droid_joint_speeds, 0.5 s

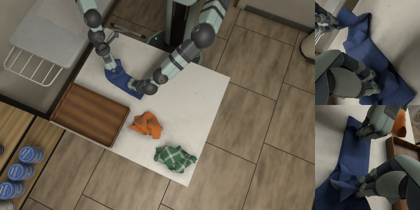R joints 115 32 53 95 42 -12 -70, 526 -136 80, -16 -17 -97, 65 72 -23, 0, tips 12 34 106, 20 42 105, 5 44 106, -8 36 47. L joints 99 6 40 58 5 -47 -98, 564 6 18, 0 1 -100, 12 99 0, 0, tips 13 -31 106, 20 -42 106, 7 -42 107, -9 -36 47. Torso joints 711. Base. Camera 864 267 1065, -24 -12 -96, -41 91 -1

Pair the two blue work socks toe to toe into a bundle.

[-0.21, -0.41, -0.10, -0.49, -0.02, -0.25, -0.19, 1.00, 0.000, 0.000, 0.000, 0.000, 0.000, 0.000, 0.000, 0.000, 0.000, 0.000, 0.000, 0.000, 0.00, 0.00, 0.00, 0.01, 0.00, 0.00, 0.00, 0.99, 0.000, 0.000, 0.000, 0.000, 0.000, 0.000, 0.000, 0.000, 0.000, 0.000, 0.000, 0.000, 0.000, 0.000, 0.000, 0.000]
